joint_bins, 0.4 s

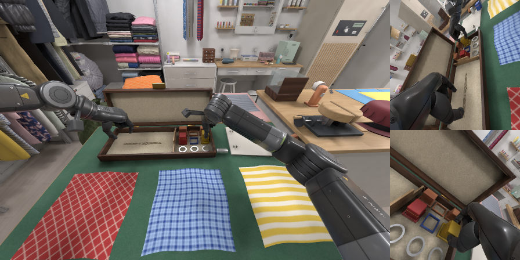R joints 84 23 -65 87 43 -86 54, 633 -79 863, 0 0 -100, 100 1 0, 16, tips 15 25 124, 15 66 125, 7 45 62, -10 43 56, -22 42 51. L joints -30 136 29 96 -39 32 136, 569 259 927, 15 10 -98, -57 82 -1, 26, tips 15 -19 124, 15 -75 125, 6 -43 74, -10 -40 66, -21 -39 59. Torso joints 179. Base. Head -3 30. Camera 171 -3 1270, 77 -4 -64, -5 -100 1

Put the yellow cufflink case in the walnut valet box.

125 128 127 128 126 130 129 1 128 128 128 128 128 128 128 128 128 128 128 128 128 128 128 128 128 128 128 128 128 128 68 128 128 128 128 128 128 128 128 128 128 128 128 128 128 128 128 128 128 128 128 128
